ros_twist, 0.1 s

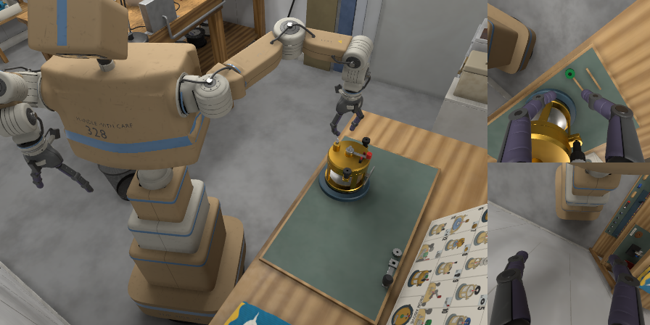R 264 -101 286, 0 0 -100, 0 100 0, 126, tips 0 -74 146, 0 74 147. L -180 665 132, 0 -1 -100, -51 86 -1, 39, tips 0 28 146, 0 -28 146. Base. Camera 773 534 999, -66 -17 -74, -16 98 -8

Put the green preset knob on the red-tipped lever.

right_twist: {linear: {x: 0.000, y: 0.000, z: 0.000}, angular: {x: 0.00, y: 0.00, z: 0.00}}
right_gripper: {position: 0.126}
right_thumb: {thumb_x: 0.000, thumb_y: 0.000, thumb_z: 0.000}
right_index: {index_x: 0.000, index_y: 0.000, index_z: 0.000}
left_twist: {linear: {x: -0.037, y: -0.006, z: -0.163}, angular: {x: 0.01, y: 0.04, z: 0.64}}
left_gripper: {position: 0.040}
left_thumb: {thumb_x: 0.000, thumb_y: 0.000, thumb_z: 0.000}
left_index: {index_x: 0.000, index_y: 0.000, index_z: 0.000}
cmd_vel: {linear: {x: 0.000, y: 0.000}, angular: {z: 0.00}}
